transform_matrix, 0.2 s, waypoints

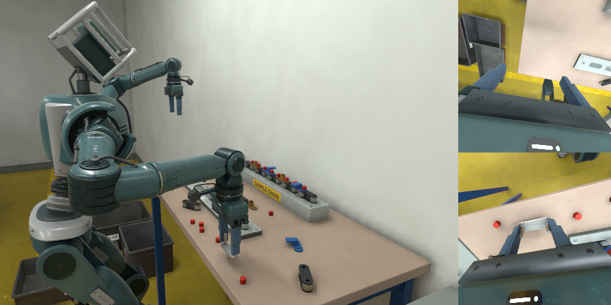R 311 -465 901, 1 0 -100, -1 100 0, 56. L 421 364 1130, 0 0 -100, 0 -100 0, 110. Base. Camera 3 -1126 1316, 41 88 -25, 91 -42 0
right matrix: -1.000 -0.005 0.005 0.311 -0.005 1.000 -0.004 -0.465 -0.005 -0.004 -1.000 0.901; gripper: 0.056
left matrix: 1.000 0.002 0.000 0.421 0.002 -1.000 -0.001 0.364 0.000 0.001 -1.000 1.130; gripper: 0.110
base: 0.000 0.000 0.000

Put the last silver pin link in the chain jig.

right matrix: -1.000 -0.006 0.003 0.327 -0.006 1.000 -0.004 -0.384 -0.003 -0.004 -1.000 0.931; gripper: 0.047
left matrix: 1.000 0.001 0.000 0.421 0.001 -1.000 -0.002 0.364 0.000 0.002 -1.000 1.130
